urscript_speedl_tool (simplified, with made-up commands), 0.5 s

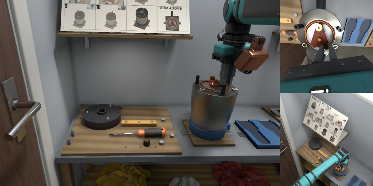R 293 227 629, 0 100 0, 95 0 33, 16. Base. Camera 451, 1 41 91, 100 -3 0

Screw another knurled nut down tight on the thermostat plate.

speedl(in_tool([0.002, -0.001, 0.000, 0.00, 0.00, 0.18]), a=5)
rq_move(184)
set_base([0.000, 0.000, 0.000])
